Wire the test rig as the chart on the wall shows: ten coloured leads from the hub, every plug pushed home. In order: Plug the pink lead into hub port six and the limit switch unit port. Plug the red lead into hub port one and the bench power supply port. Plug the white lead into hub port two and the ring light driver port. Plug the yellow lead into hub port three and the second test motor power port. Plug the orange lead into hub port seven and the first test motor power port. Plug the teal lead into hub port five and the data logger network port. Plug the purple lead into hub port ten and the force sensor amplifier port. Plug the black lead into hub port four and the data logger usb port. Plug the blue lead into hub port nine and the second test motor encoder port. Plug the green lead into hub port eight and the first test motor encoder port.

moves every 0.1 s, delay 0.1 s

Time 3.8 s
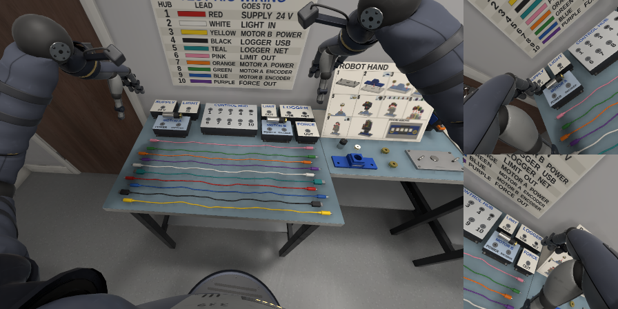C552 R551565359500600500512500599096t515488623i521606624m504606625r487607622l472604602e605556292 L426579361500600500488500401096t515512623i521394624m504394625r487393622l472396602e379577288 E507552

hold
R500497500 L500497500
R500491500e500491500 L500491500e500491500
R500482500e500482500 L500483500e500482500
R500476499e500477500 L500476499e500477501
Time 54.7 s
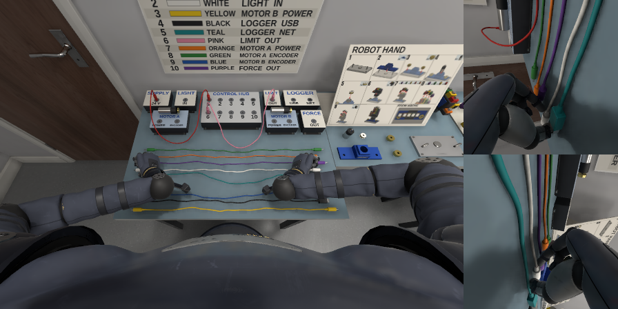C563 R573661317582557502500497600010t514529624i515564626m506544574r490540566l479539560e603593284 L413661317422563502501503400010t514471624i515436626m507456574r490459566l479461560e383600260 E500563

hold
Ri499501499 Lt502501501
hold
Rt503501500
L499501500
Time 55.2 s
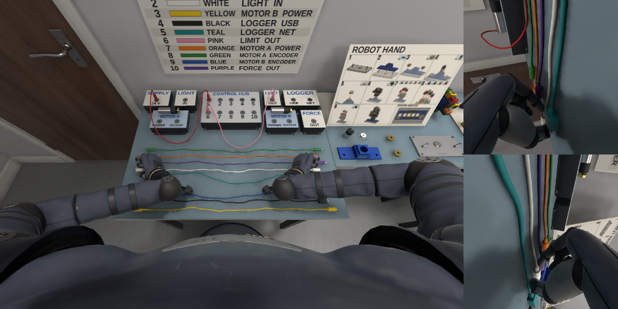C563 R573661317582557502500497600010t514529624i515564625m506544574r490540566l479539560e603593284 L413661317418557501501503400009t514470624i515436626m507456574r490459566l479461560e385602261 E500563

Rt502503500i500499500 Lt502497500i500505500
Rt501505500i500497500 Lt502494500i501506500
Ri500497501 Li501507500
Rt501505500i500497501 Lt501494500i501507500
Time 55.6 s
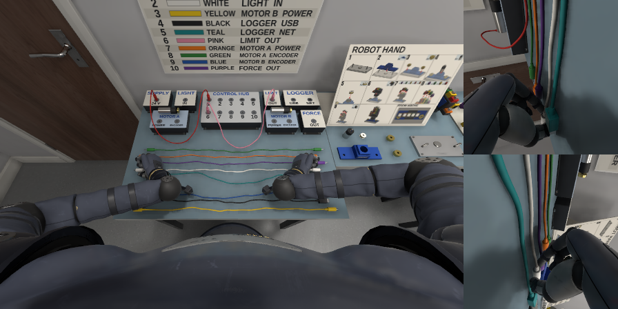C563 R573661317582558502500497600006t514532624i515563625m506544574r490540566l479539560e603593284 L413661317418557501501503400004t514467625i516440626m507456575r490459566l479461560e385602261 E500563

Rt501505500i500496500 Lt501494500i501508500
Ri501494500 Lt501496499i501505498
Rt501505500i501493500 Lt502492497i502509496m500500498r500500499l500499498
Rt502502499i501496499 Lt502488495i502513494m500500497r500500497l501500497
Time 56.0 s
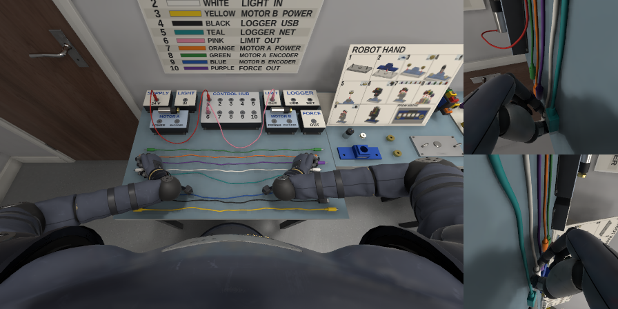C563 R573661317582557502500497600002t514535625i515560627m506544574r490540566l479539560e603593284 L413661317418557502501504400002t514465625i516441626m507456574r490459566l478461560e385602261 E500563

Rt502507498i502492497m500500498r500500499l500501498 Lt502488496i502514495m500500497l501499497
Rt502511496i502488495m501500497r500500497l500500497 Lt502488496m500500497r500500497l501499497
Rt502512496l501500497 Lm500500497r500500497
Rt502512496i502487496m500500497r500500497l501500497 Lm500500497l500500498
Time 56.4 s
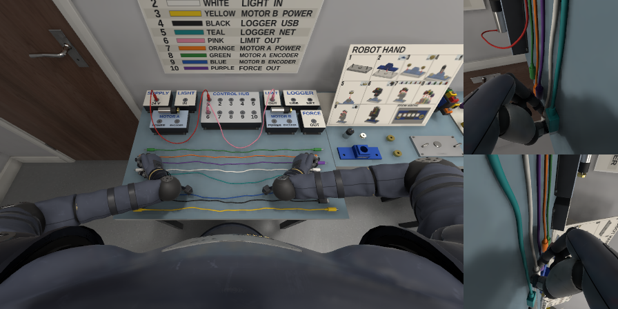C563 R573661317582557502500497600000t514536624i516559626m507544572r490540563l479539557e603593284 L413661317418557502501504400001t514465624i516442626m507456570r490459562l479460556e385602261 E500563

Ri502488496m500500497r500500497 Lm500500497r500500497l500500498
Rm500500497r500500497l500500498
Rm500500497r500500497l500500498 Lm500500497r499499497l500499498
hold
Rm500500497r500501497l500501498 Lm500500497r500499498l500499498
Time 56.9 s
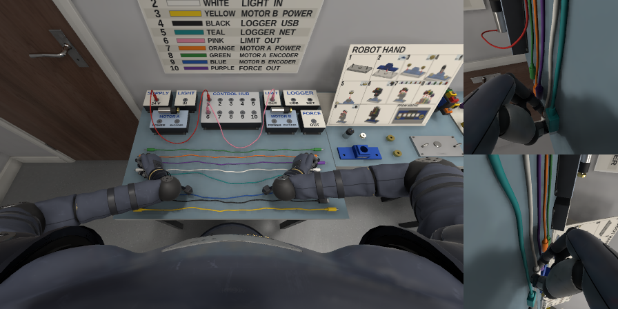C563 R573661317582557502500497600000t514536624i516559626m506544567r491540559l479539554e603593284 L413661317418557502501504400001t514465624i516442626m507456566r490459558l478459553e385602261 E500563

R500500500t502513496i503486495m500500497l500501498 L500501499t502487496i503515495m500500497r500499498
R498495501t502517494i503483493m500500497 L501497500t502483494i503518493
R496489502i503482493m500500497r499501499l500501499e500495506 L503492501i503519493m500499498r500499499
R494482504500500502500t501513496i501488496m500501498r499501499l500501499 L504486503500500499500t502485495i502516494l500499499
R492478505500500505500t501508498i501493498 L505483504500500497500t502490497i502511496r500499499
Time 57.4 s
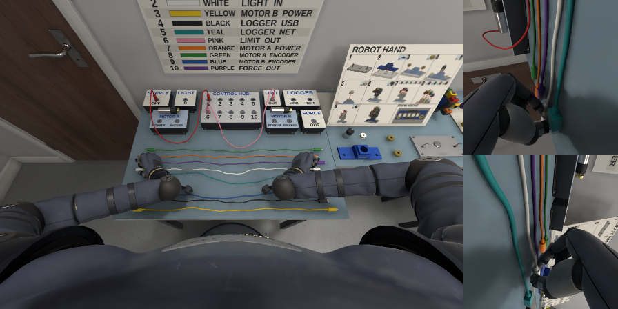C563 R572658318582558502500497600000t514536624i516558625m507544564r490541557l479541552e604591285 L414659317418558501500503400001t514465624i516443626m507455563r490458556l478459551e384601262 E500563

R488475507500500508500r500502499 L507478506500500493500t502492498i502509497
R482473509500501510500i501492497 L509475508500499489500m500501501r499499500
R475472513501501513500r500501500 L511472513500499486500i501509497l500501501
R467473517501500516500e495492512 L513470517501500484500r500500501e492487508
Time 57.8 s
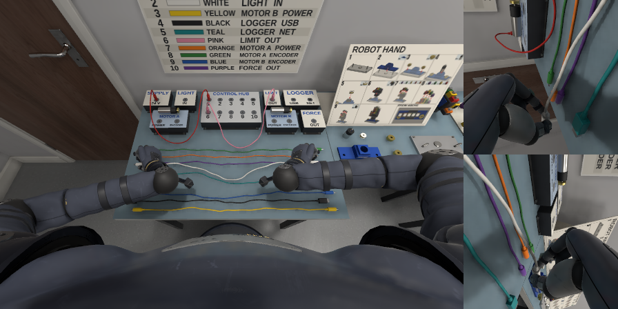C563 R565647321573568501501497600001t514536625i516559626m507545563r490543556l478541551e605587287 L417649320426567501502503400002t515466625i516442626m507455563r490457556l478458551e382597263 E500563

R461475520500500517500e490495514 L515470521501500483500
R459478521500501518500e487498514 L516472524500499482500
R458480520501501518500e485499514 L516474527500499481500
R458481521501500518500 L516477530501499481500
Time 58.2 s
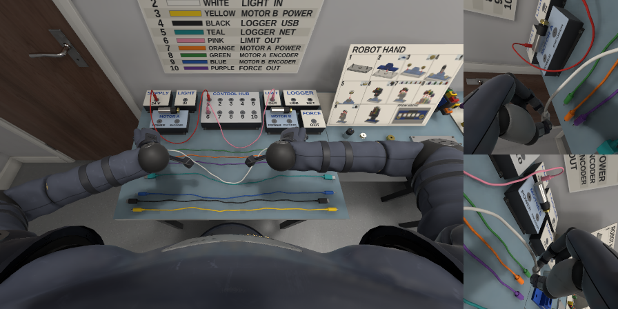C563 R548638330554584501503497600001t514536625i516559625m507545563r490543556l478541551e600586293 L425638330446584501503503400002t515466625i516442626m507455563r490457557l478459552e380593267 E500563

R459482523501500518500 L515480532501500481500
R460483526501501518500 L514484534501500481500
R461486530501501518500i501492498 L511487537501499482500t501489497i502510497
R464490533500500518500t502511496i502490497e486499510 L509491538501499482500t501490497
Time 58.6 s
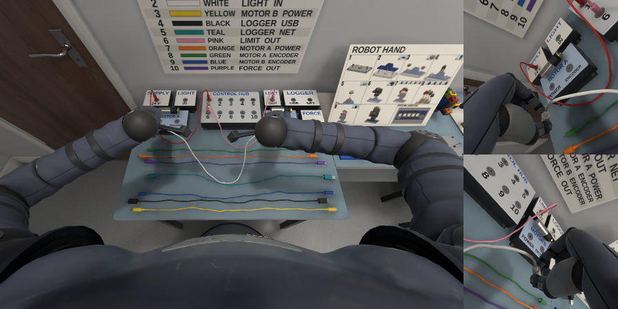C563 R529631340529596502504497600001t514536625i516559625m507545563r490543556l478541551e592587299 L432630344471596502505503400002t515466625i516443626m507455563r490457557l478459552e382592272 E500563

R468493537501500519500t502513496i502489497e488498509 L508493539501500481500t501488496i502511496
R470495540501500519500t502514495i502487495 L507496539501500481500t502487496i502513495m500499499
R471496542501500518500t502515495i502485495r500501499 L507497539501499482500t502485495i502515494r500500499l501499499
R472497542501501518500t502517494i503483494 L507498539501499482500t502484494i502516494
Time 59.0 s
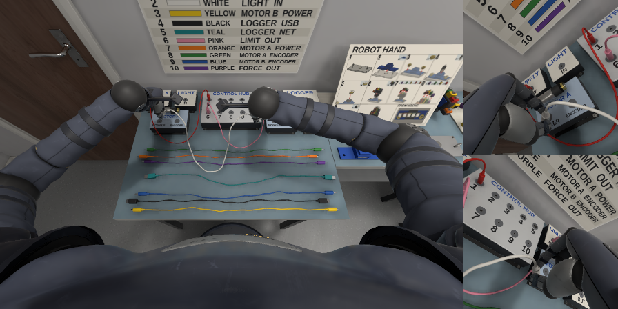C563 R514628356503600502505498600001t514537624i516559626m507545563r490543556l478541551e586587302 L437628361498600502506502400001t514465624i516443626m507455563r490457557l478459552e385592277 E500563

R472498542501501519500i503483494 L507498540502500481500t502482493i503518493
R473498542502501519500 L506498540502500481500
R473498542502500518500e479501508 L506499539501499482500
R472499542501500518500e476499509 L507502539501499482500
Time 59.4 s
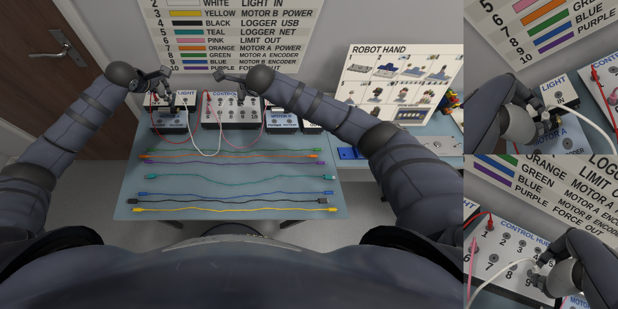C563 R499626377473596503507499600000t514537624i516559626m507545563r490543556l478541551e578588305 L441626380529596503508501400001t514464624i517443626m507454563r490457556l478458551e391593284 E500563

R473503541501501518500e473501508 L507509537501499482500
R475509539502501517500 L506517533501499483500
R480518530502501515500 L503523523501499485500
R487526520501501513500 L501526512501499488500
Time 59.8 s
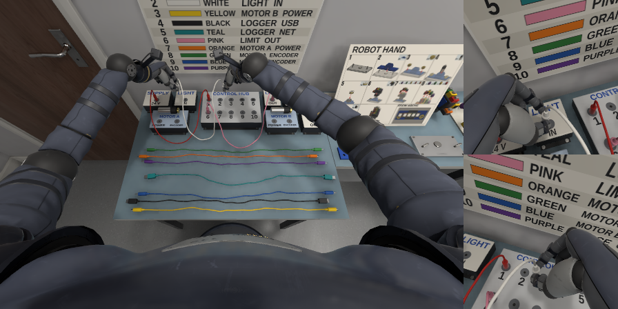C563 R488628392452588504508500600000t514537624i516559626m507545563r490543556l478541551e566589308 L444630393550586504509500400001t513464624i517443626m507454563r490457556l478458551e400595290 E500563

R494528510501501509500 L500525504501500494500t504483494
R499526504 L501522501
R501523500501500501500t503515495i502486495 L500518500500500500500t504485495i502515494
R500518500t502510497i501491497 L501514499t503490498i501510497
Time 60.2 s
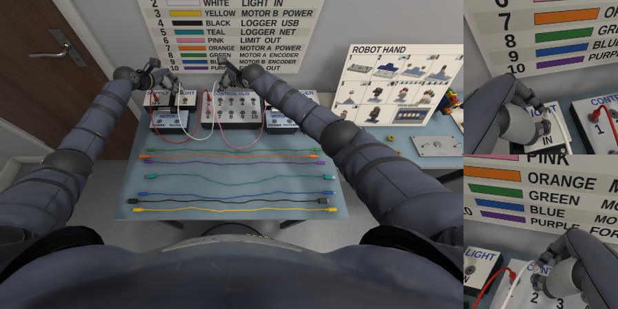C563 R485639396443582504508500600000t514537624i516559626m507545563r490543556l478541551e561593306 L445640396557582505509500400001t514464624i517443626m507454563r490457556l478458551e404598290 E500563

R501511500t502508498i501492498 L500508499t503492498i500509497
hold
R501501499 Li501509497m500501501r499500501l500501501
Rr500500501
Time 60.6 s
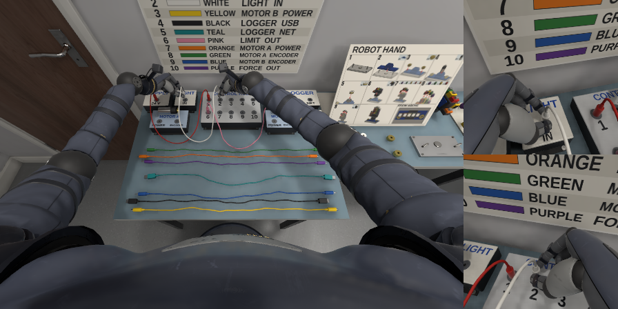C563 R485643396443582505508500600001t514536624i516559626m507545563r490543556l478541551e560593306 L445643396557582505509500400002t515465625i516442626m507455563r490457556l478458551e405598290 E500563

hold
hold
R500502500 L499503501
R500504499 L499505501
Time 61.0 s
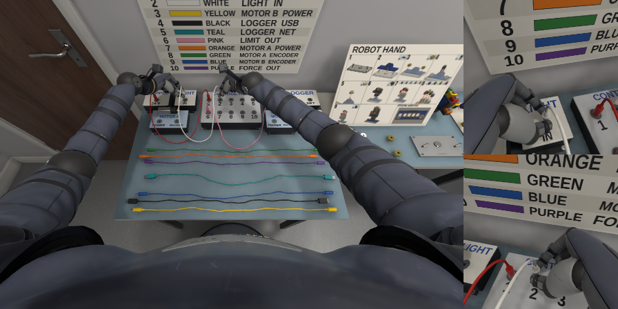C563 R485643396443582505508500600001t514536625i516559626m507545563r490543557l478541551e560594306 L445644396557582505509500400001t515465625i516442626m507455563r489457557l478459552e405599290 E500563

R500505499 L500505501
R500504500 L500504501
R500503500 L500503500
R500503499 L500503500
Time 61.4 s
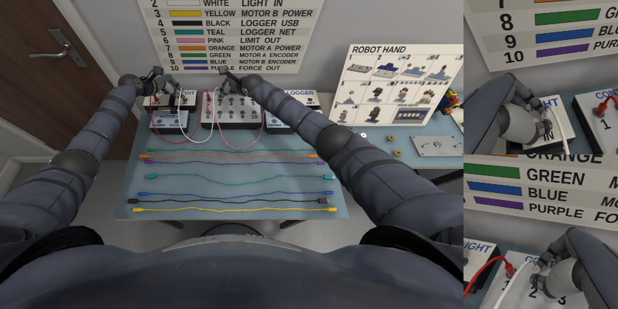C563 R485645396443582505508500600001t514536625i516559626m507545563r490543557l478541551e559594305 L444645396557582505509500400001t515465625i516442626m507455563r489457557l478459552e406599291 E500563

R500503499 L500504499
R500504500 L500504499t500491497
hold
Rt501510497i501491497m500500501 Lt500489497i501510497
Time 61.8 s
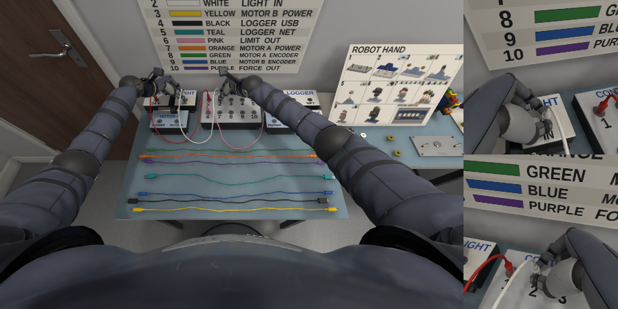C563 R485646396443582505508500600001t515536625i516559626m507545563r490543557l478541551e558594305 L444646396557582505509500400001t515465624i516442626m507455563r489457557l478459552e406599291 E500563

Rt501512496i501489496 Lt501487496i502512496r500500499
Rt502513495i502487495r499500499 Lt501486495i502514495m500499499
Rt502515495i503486495m500500499 L500502500t501485495i503516494
R500503500t503522491i504479491m500499500 L500503500t502477491i504523490
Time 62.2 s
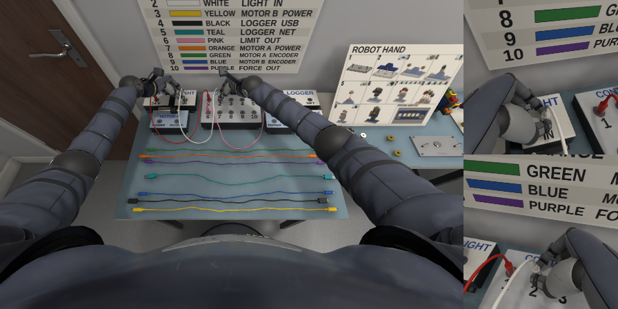C563 R485646396443582505508500600000t515537624i516559626m507545563r490543556l478541551e558594305 L444646396557582505509500400001t515465624i516442626m507455563r490457556l478459551e406599291 E500563

R501506500t504530486i506471486 L501506500t503470487i506530485
R501508501i505470485 L501509500t503470486i505530484
R501511501t504530486m500501499 L500511500i505530484
R501512501 L500513500l500499499
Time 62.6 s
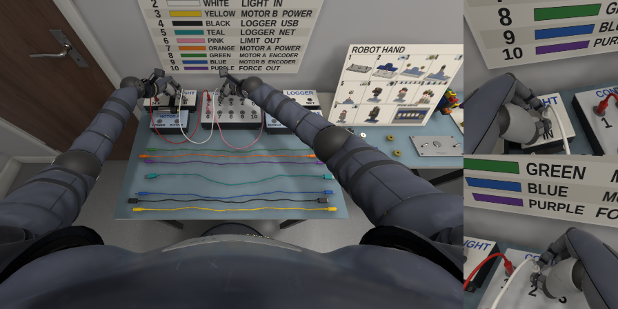C563 R485647397442582505508499600000t515538624i516558625m507544563r489543556l478541551e557595306 L444647397558582506509501400000t515464624i517443626m507455563r490457556l478459551e407599292 E500563

R501513500 L500513500
L500512500
R500509500 L500510500
hold
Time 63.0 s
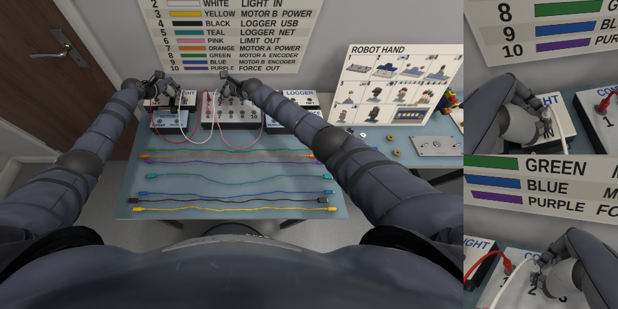C563 R485648397442581506508499600000t515538624i516558625m507545563r489543556l478541551e557595306 L444648397558581506509501400000t515464624i516443625m507455563r490457556l478458551e407600292 E500563

hold
R500505501 L500506500
R500501501 L500501500e495498499
R500499501 L501499500e495497499
R500497500 L500497500
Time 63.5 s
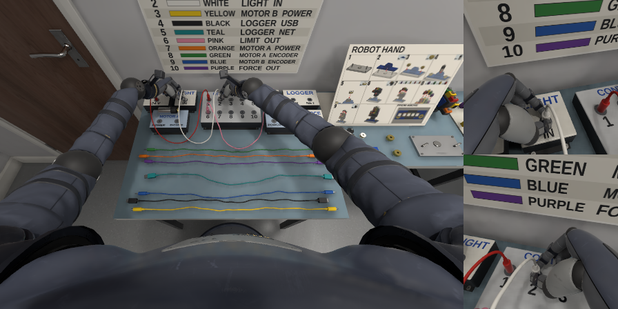C563 R485648396443582505508500600000t515537624i516558625m507545563r489543556l478541551e558595305 L444648396557582505509500400000t515464624i516443625m507455563r490457556l478458551e406599291 E500563

R500497500
Rt502523490i504477490l500501499 Lt503477491i504523490r500499500
Rt502520492i504481492 Lt503480493i504520492
Rt502522491i504479491 Lt502484495i502516494
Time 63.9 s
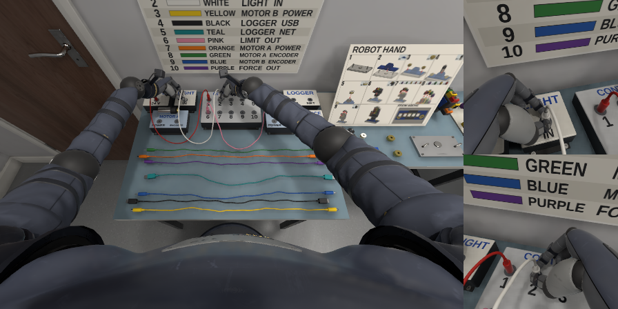C563 R485648395443582505508500600000t515537624i517558626m507545563r489543556l478542551e558595305 L445648396557582505509500400000t514464624i517443626m507455563r490457556l478458551e406599291 E500563

Rt503525489i502476489 Lt502481493i502519492
Rt504527487i498474487 Lt503478491i503522490
Rt509529486i495474486 Lt505475489i505525488
Rt515529486i502473486 Lt505472488i505528487
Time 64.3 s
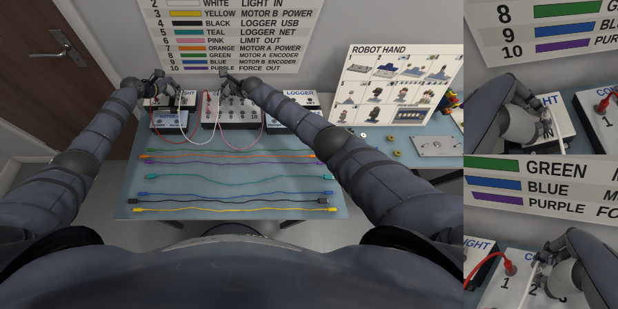C563 R485647396443582505508500600000t506539622i518556625m507545563r489543556l478542550e558595305 L445648396557582505509500400000t513464624i518443626m507455563r490457556l478458551e406599291 E500563

Ri504474487 Lt506470486i504530484
Rt518529486
Rt511517494i502485494 Lt504483494i503518493
Rt501502500i501498500 Lt501498500i501502500
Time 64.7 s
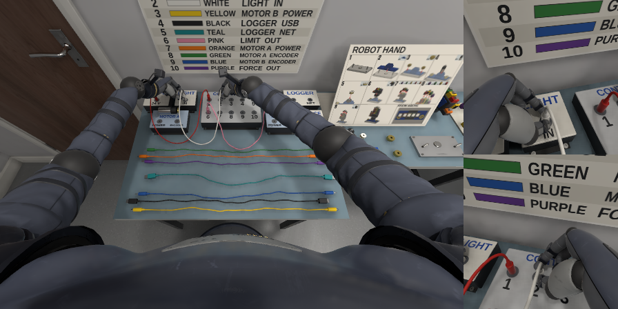C563 R485647396442582505508500600000t505539622i517556625m507545562r489543556l478542550e558595305 L445648396557582505509500400000t513464624i516443626m507455563r490457556l478458551e406599291 E500563

Rt500499500i500501500 Lt500501500i500499500
Rt499498500i499502500 Lt500502500i499498500
Rt500497499i499503499 Lt500503499i499497499
Rt502493500i499505499m500499502r500499502l500499501 Lt501505499i499493499m500500502r500501502l500501501
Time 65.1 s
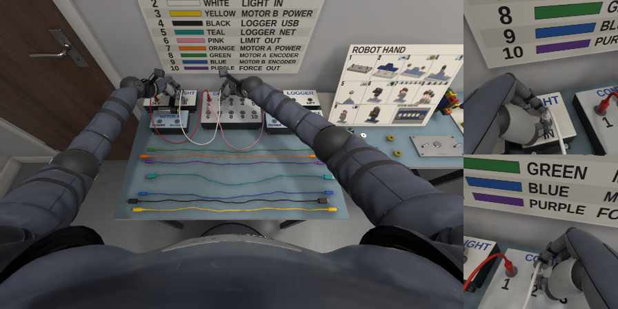C563 R485647396443582505508500600001t505536623i518560625m507545563r489543556l478542550e558595305 L445647396557582505509500400005t512467624i516441626m507455563r490457556l478458551e406599291 E500563

Rt506493501i498506500m500498506r500498503l500499503 Lt502505500i499494500m500502504r500502503l500501503
Rt507495502i498504501m500498507r500498507l501498506 Lt502503500i499496500m499502508r500502507l501501504
R502494499t506498501m500499507r500500505l501499504 L499496499m499501504r500500504l501502506
R506484499t504499501m500500502r500499503l501498504e514495502 L495488499i500501500m500500502r500500503
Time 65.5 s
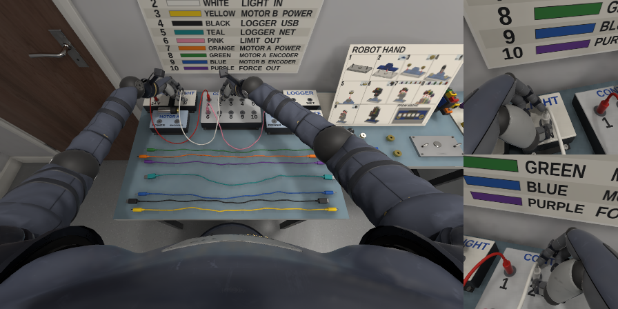C563 R485647396443582505508500600010t511529624i516565626m507543569r490541561l478540555e559595305 L445647396557582505509500400011t514472624i515435626m506457568r490459561l478459554e406599291 E500563

R510474497m500500502r500500502l501498503 L492478498m500500502r500500502l500500503
R510465494500500498500t502500500m499500502r500500502l501499503 L491471496l500500502
R512464486499500495500r500500502 L492469490500500503500r500500502
R516471473499499490500t501500500m500500502r500500502 L494470481500501509500m500500502r500500502
